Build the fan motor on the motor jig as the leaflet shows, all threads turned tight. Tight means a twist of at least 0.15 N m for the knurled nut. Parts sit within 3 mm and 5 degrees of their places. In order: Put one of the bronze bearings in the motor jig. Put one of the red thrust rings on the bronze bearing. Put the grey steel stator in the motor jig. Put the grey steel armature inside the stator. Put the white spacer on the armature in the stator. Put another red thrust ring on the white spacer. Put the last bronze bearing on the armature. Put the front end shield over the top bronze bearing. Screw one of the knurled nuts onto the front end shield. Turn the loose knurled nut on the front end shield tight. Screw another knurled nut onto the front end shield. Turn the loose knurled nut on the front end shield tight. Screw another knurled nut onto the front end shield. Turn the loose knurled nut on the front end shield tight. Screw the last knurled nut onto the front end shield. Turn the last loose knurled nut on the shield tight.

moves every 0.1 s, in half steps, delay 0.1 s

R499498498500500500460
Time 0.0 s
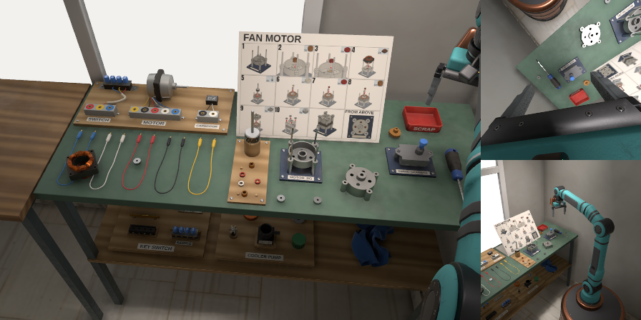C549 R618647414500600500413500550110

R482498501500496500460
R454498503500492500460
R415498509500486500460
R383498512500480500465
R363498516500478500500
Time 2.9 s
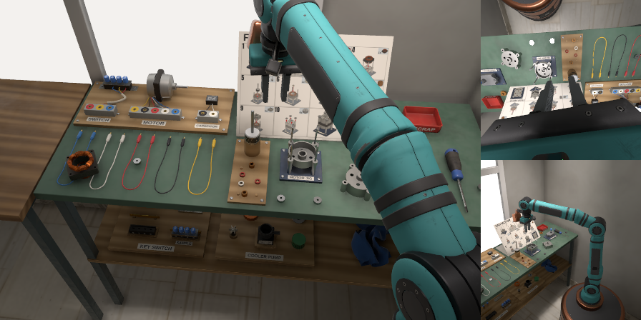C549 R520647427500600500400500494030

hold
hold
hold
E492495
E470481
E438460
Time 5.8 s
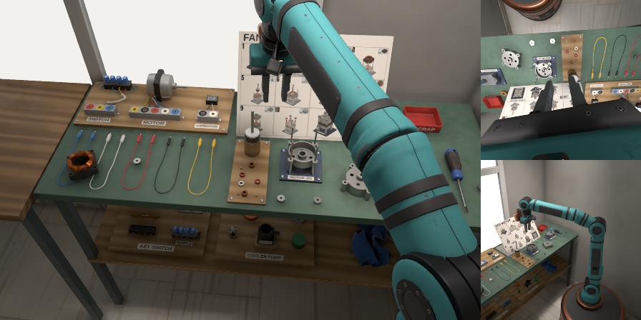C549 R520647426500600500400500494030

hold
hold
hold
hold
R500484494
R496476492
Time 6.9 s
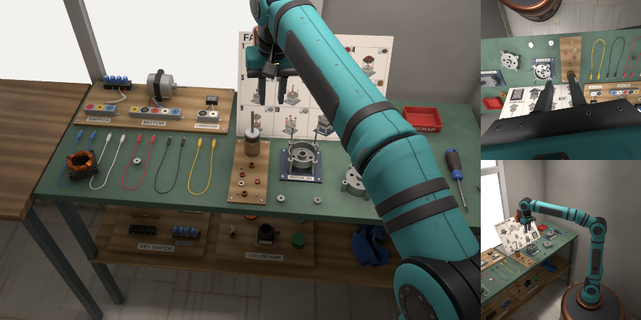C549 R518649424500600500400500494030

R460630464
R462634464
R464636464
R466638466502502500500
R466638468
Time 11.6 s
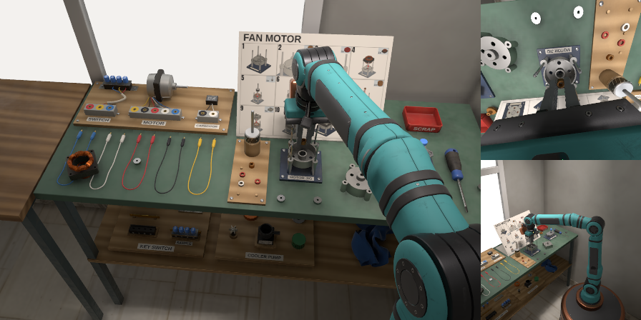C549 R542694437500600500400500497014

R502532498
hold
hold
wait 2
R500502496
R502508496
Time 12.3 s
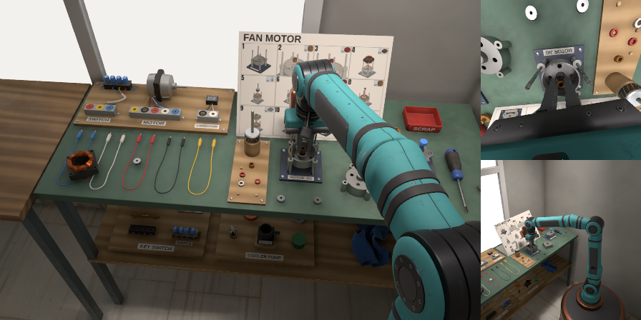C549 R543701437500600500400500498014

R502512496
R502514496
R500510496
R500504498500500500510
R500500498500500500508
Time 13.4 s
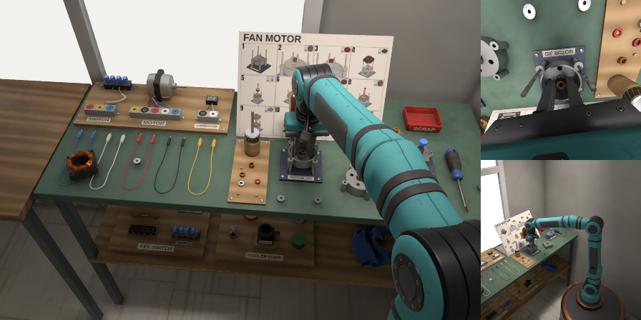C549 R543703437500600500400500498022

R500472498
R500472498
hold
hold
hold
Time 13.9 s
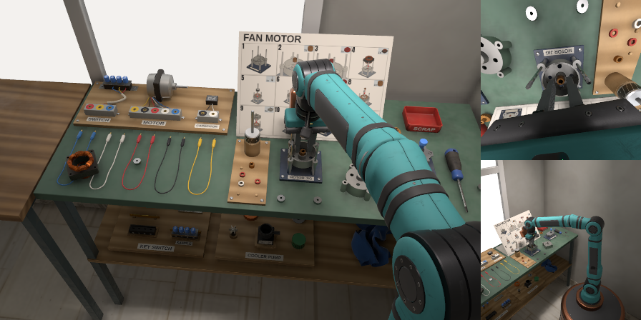C549 R543700437500600500400500498022

R502496498500500500486
hold
hold
hold
R500500498
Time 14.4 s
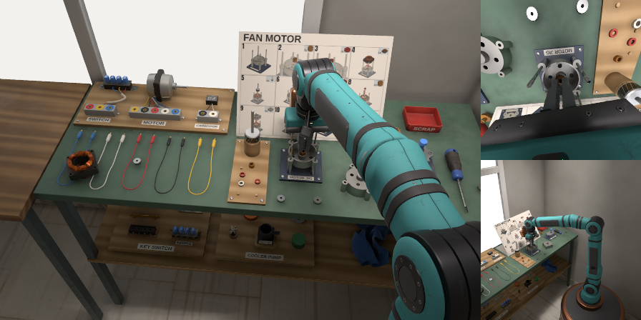C549 R543700437500600500400500498007

R500512496
R500528496
R500540496
R500544498
R500542498
hold
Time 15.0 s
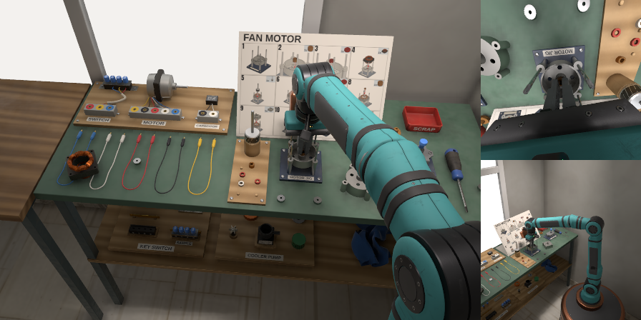C549 R543703437500600501400500498007

hold
hold
R500506498
R500480498
R500440496500510500500
R496396496500520500500
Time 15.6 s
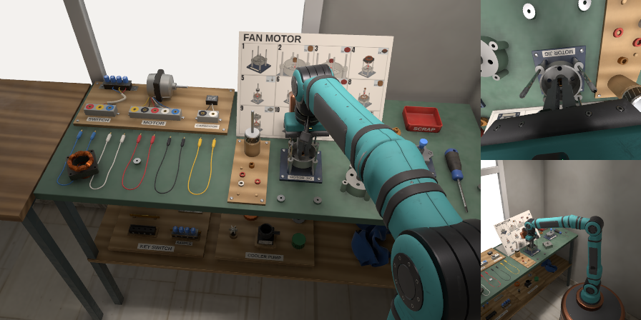C549 R543704437500600500400500498007

R492362490502530500500
R484352488500534500500
R473352483500536500500
R459358476500538500519
R440378467500538500500
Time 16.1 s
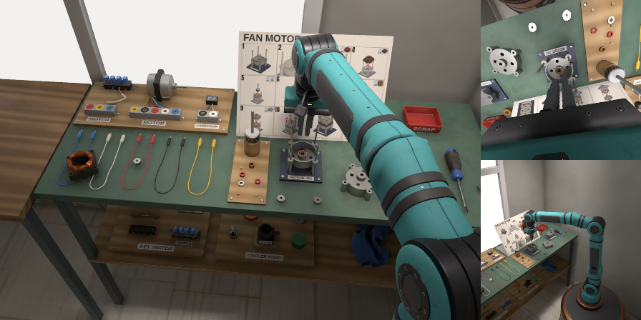C549 R541681436500600500401500515007

R422408457500536500500
R409460451500536500500
R402510449500534500500
R410562452500536500500
R422596459498536501500
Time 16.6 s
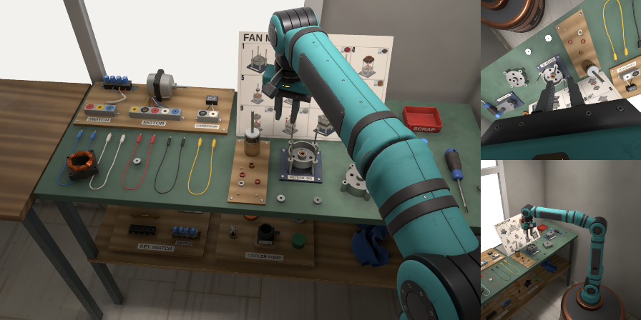C549 R526666429500600500408500539026

R440622467499534503500
R453634473499528503500
R466640479501518502500
R476640485
R486628490
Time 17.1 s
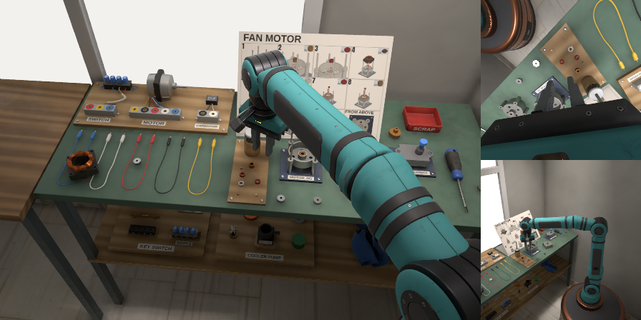C549 R514689423500600500418500557026

R493610493
R496574495
hold
hold
hold
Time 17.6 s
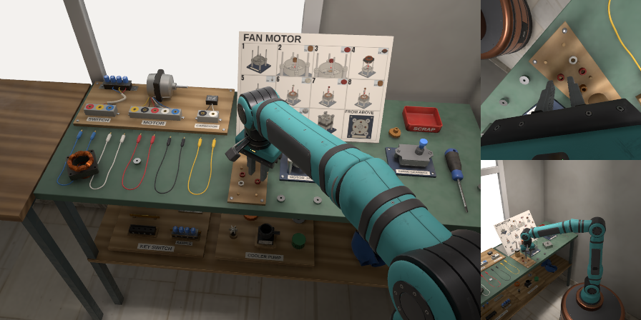C549 R512709422500600500419500558026

hold
hold
R500508497
R502518499
R502528499
R502528499
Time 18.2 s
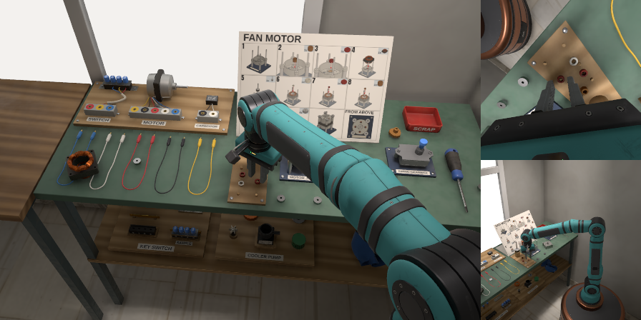C549 R512711422500600500419500558026

R500522497
hold
R500504497
hold
R502498499500500500474
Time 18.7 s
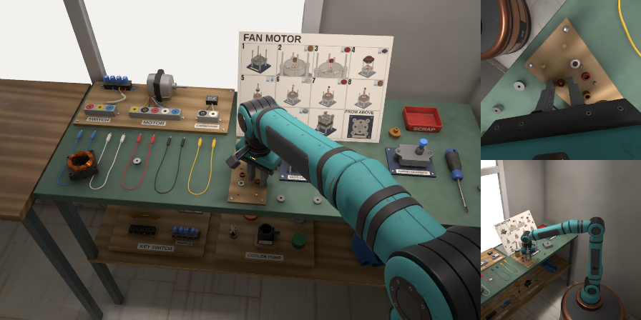C549 R512715422500600500419500558026

hold
hold
hold
R500494497
R500472497
R500444497
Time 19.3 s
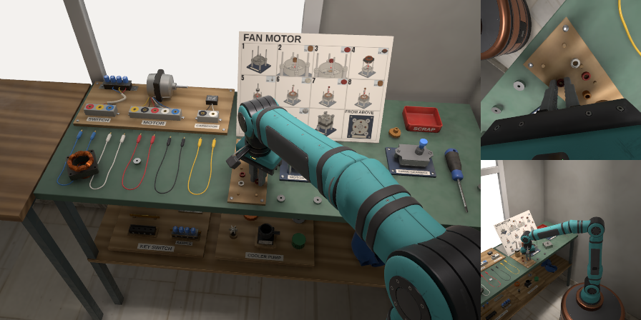C549 R512715422500600500419500558014

R503406498
R506378501
R511358502500496500500
R516350506500492500500
R527350510500486500500
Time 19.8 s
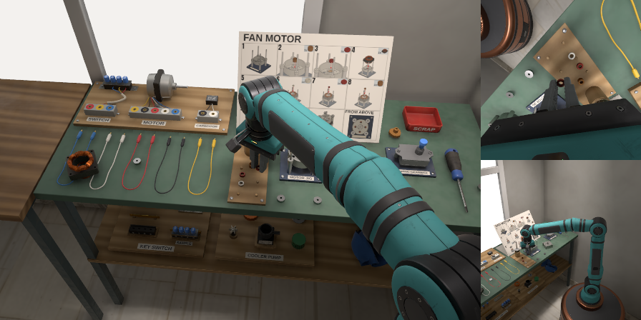C549 R513698422500600500419500558014

R541356518500482500500
R561376527500480500500
R579406535500480500500
R593460543500478500500
R601514546499478498500
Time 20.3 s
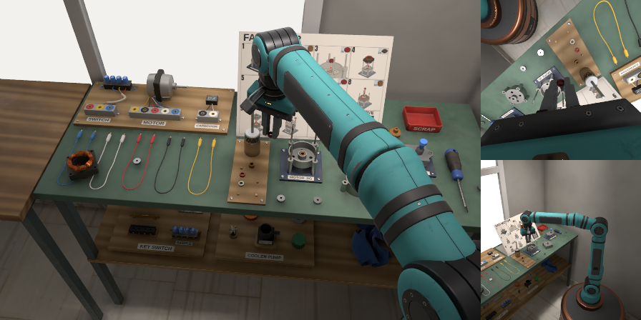C549 R521672426499600500413499549014

R598564546499476498500
R588598540501476497500
R568620531502476499500
R552628522502478499500
R533616514502480499500
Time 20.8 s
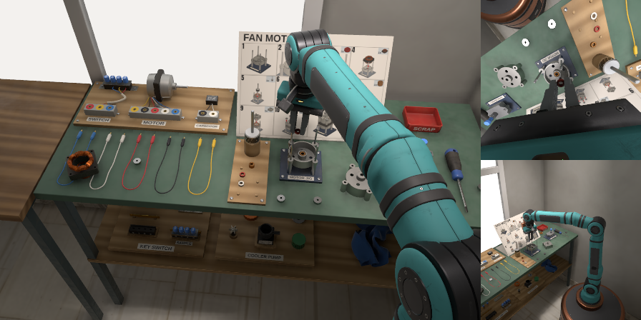C549 R539683435500600499406500534014

R521596506502484499500
R509562502
hold
R501510498
hold
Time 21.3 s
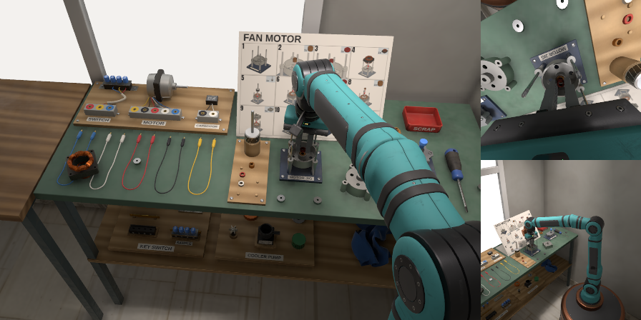C549 R543700437500600500403500525014

hold
hold
R500500498
R500504498
R500508498
R501510498
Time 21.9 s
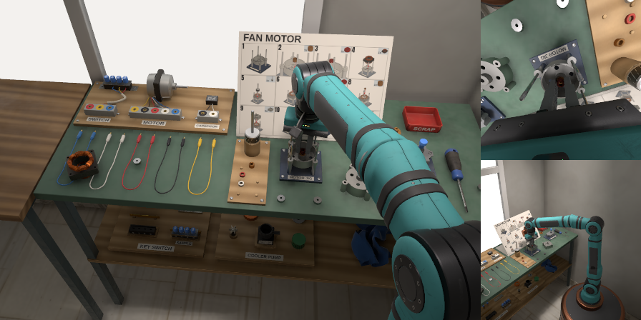C549 R543702437500600500403500525014

hold
R501502498500500500510
R501498498500500500508
hold
hold
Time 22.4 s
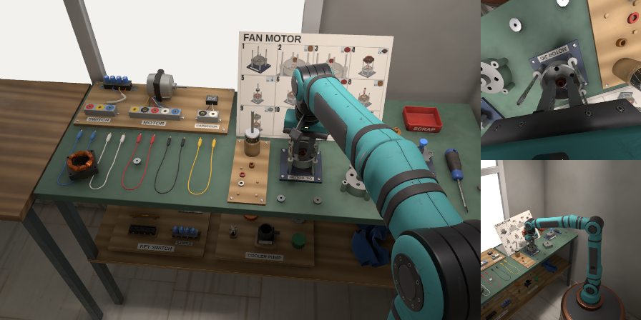C549 R543703437500600500403500525022

R500496498
R500488498
R500480498
R500480498
hold
R501492498
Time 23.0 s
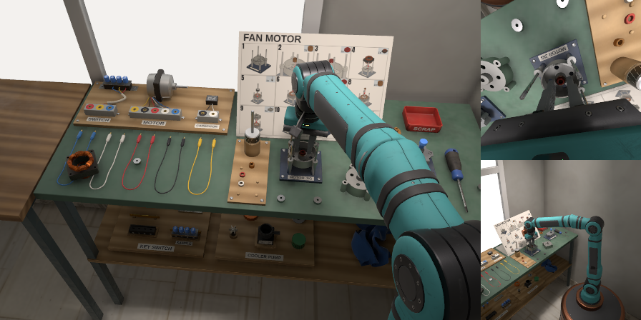C549 R543701437500600500403500525022

hold
R501496498500500500486
hold
hold
hold
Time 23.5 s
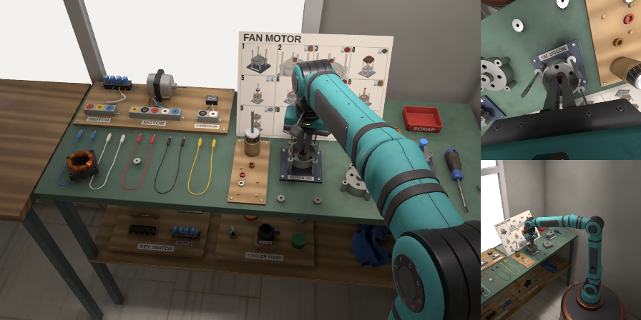C549 R543701437500600500403500525007

R501504498
R501514498
R501526498
R500532498
R500532498500500500497
R500532498
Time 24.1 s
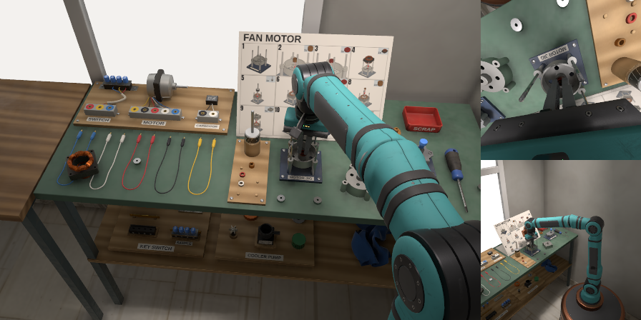C549 R543702437500600500403500525006

R500528498500500500508
hold
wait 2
R500528498498500500500
hold
hold
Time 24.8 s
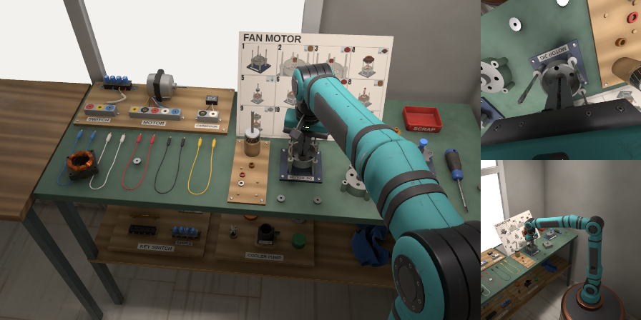C549 R543703437500600501403500525003

R500504498
R499478496
R493436498500496500500
R486392495500492500500
R470362495500488500500
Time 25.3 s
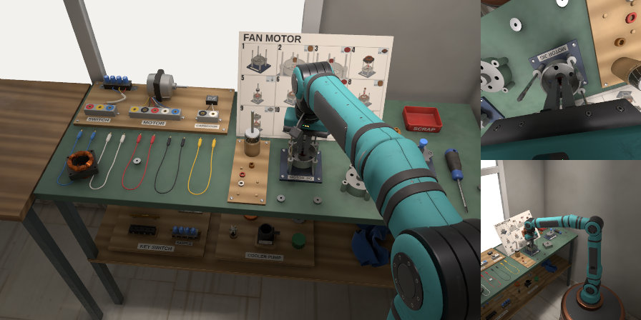C549 R543701438500600500403500525006

R452358495500486500540
R428368498500486500540
R408380498500486500540
R388398498500486500540
R372416497500486500540
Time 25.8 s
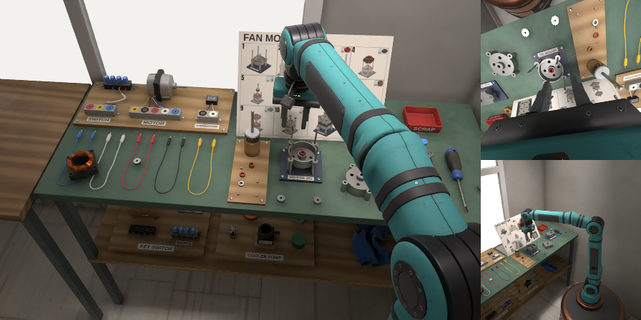C549 R533676437500600500401500516046

R362436496500486500525
R354450496500484502500
R351466498500486502500
R349476497500486502500
R348486498500486502500
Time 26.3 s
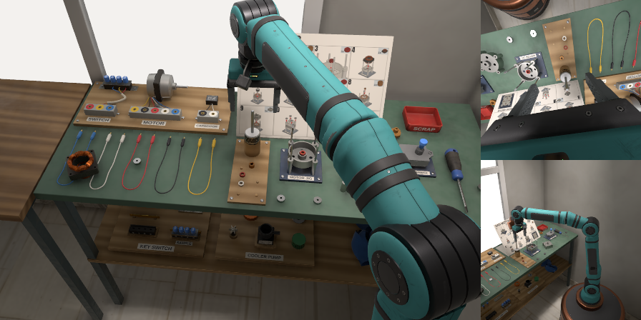C549 R506663437500600500400500506092

R346494497500486502500
R346502496500484502500
R346508497500486500500
R348516496500486500500
R348520497500486500500
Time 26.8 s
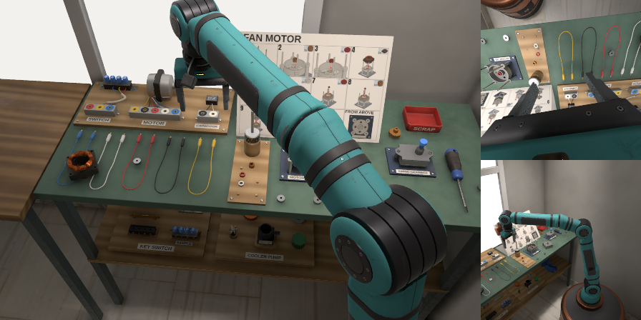C549 R477662437500600500400500497092

R350526496500486502500
R350530497500486502500
R352534496500486502500
R352538496500486502500
R353544495500484502500
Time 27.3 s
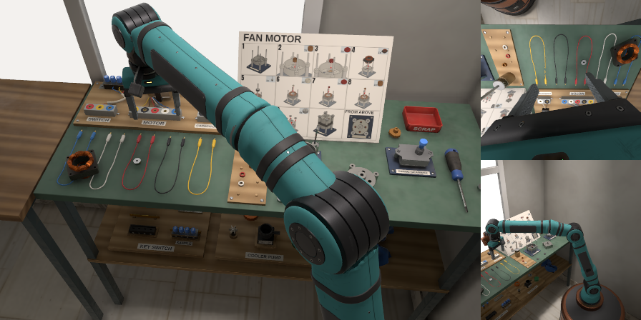C549 R450667437501600500401501488092

R355548496500484502500
R356554498500486500500
R358560497500486500500
R362566497500486500500
R367572496500486502500
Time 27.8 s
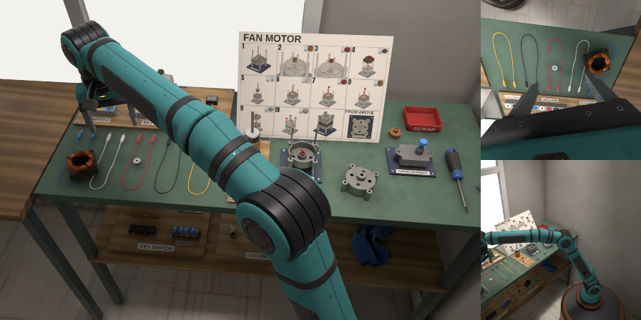C549 R419678437501600500403501477092

R375582497500486502500
R387590498499486502500
R411590497501488502500
R440582498502490501500
R468556495
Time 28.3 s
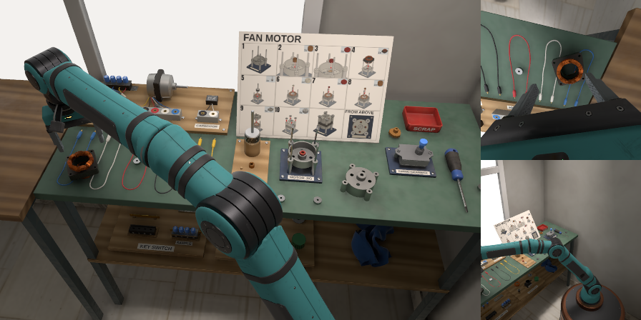C549 R395694438500600500405500468092

R484530497500496500500
R494510498
hold
hold
hold
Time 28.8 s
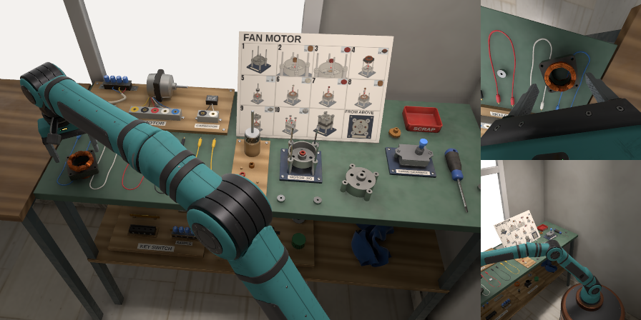C549 R391701437500600500406500465092

R503518497
R503538497
R503558497
R503562499
R501548498
hold
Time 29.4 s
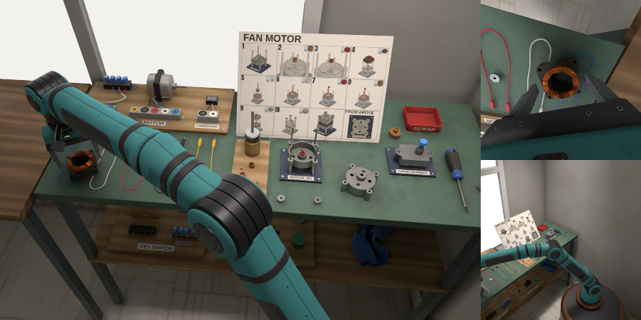C549 R391709437500600500406500465092

hold
hold
hold
R501498498500500500460
R501498498500500500460
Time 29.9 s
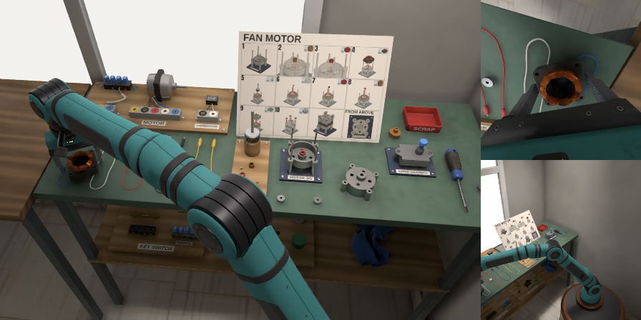C549 R391713437500600500406500465092

R501498498500500500460
R501498498500500500490
R501486498500500500490
R501464498500500500490
R510432497
R527400497502504501500
R555384497502508501500
